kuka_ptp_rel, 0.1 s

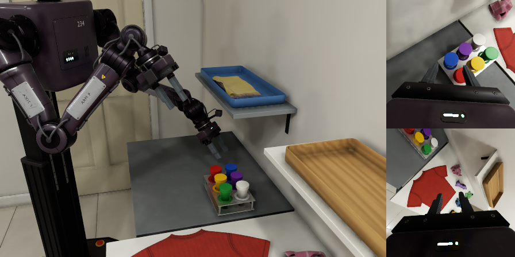R joints 27 3 -26 119 -2 -109 -64, 539 -74 482, 59 2 -81, 81 3 59, 40. L joints 4 28 -16 89 -21 -44 41, 579 252 155, 61 -5 -79, -9 -100 0, 61. Torso joints 925. Base. Camera 917 -860 797, -35 84 -42, 92 38 -1

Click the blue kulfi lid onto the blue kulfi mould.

R: PTP_REL {A1 0.01, A2 -0.02, A3 0.03, A4 -0.06, A5 0.00, A6 0.04, A7 -0.03}
L: PTP_REL {A1 -3.01, A2 0.93, A3 1.08, A4 3.52, A5 0.21, A6 -1.17, A7 1.14}
L: GRIP(74.1)
